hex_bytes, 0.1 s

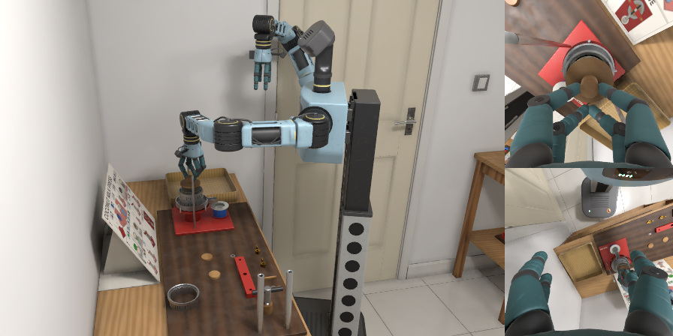R 44 441 1839, 0 100 0, -13 0 -99, 112, tips 19 -66 131, 19 66 131, -19 66 131, -19 -66 131. L -220 761 1667, 1 100 0, -85 1 53, 20, tips 19 19 131, 19 -17 131, -19 -5 131, -19 6 131. Base. Camera 967, 0 40 92, 100 -1 0

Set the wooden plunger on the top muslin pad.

800800800800800800000800800800800800800800800800800800800800800800800800800F44800800800800800800800800800800800800800800800
